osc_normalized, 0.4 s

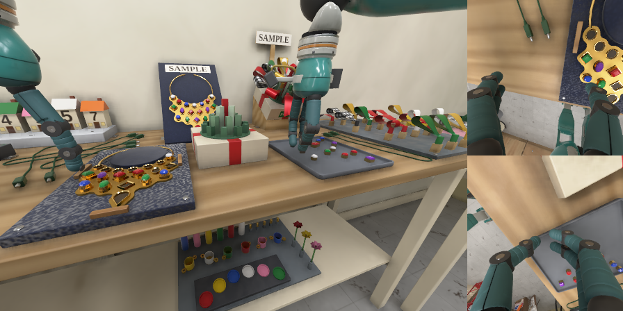R 464 -246 907, 0 0 -100, 92 -39 0, 13, tips 0 -16 146, 12 15 147, -12 15 147. L 455 202 933, 0 26 -97, 2 -97 -26, 126, tips 0 75 145, 12 -74 147, -12 -74 147. Base. Head -16 23. Camera 193 -26 1011, 89 -26 -38, -28 -96 0

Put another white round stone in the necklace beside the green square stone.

[0.067, -0.295, -0.096, 0.000, 0.000, 0.000, 0.79, 0.000, 0.000, 0.000, 0.000, 0.000, 0.000, 0.000, 0.000, 0.000, 0.000, 0.000, 0.000, 0.000, 0.000, 0.000, -1.00, 0.000, 0.000, 0.000, 0.000, 0.000, 0.000, 0.000, 0.000, 0.000, 0.000, 0.000, 0.000, 0.000, 0.000]
